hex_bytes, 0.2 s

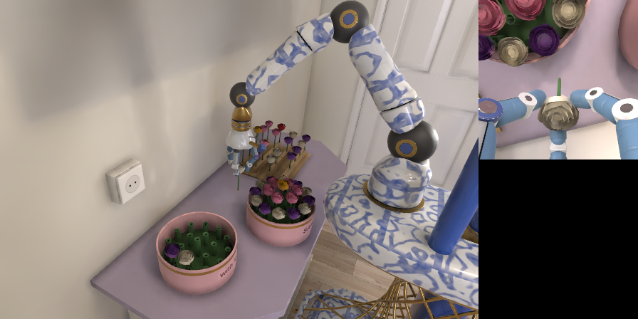R 17 540 839, 0 100 0, -97 0 -23, 30, tips 0 -23 146, 20 11 146, -20 12 146. Base. Camera 725, 2 52 86, 100 -3 0

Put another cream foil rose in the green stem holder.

9679F37CE7FF8077EFE45800800800800800800800800800800800800
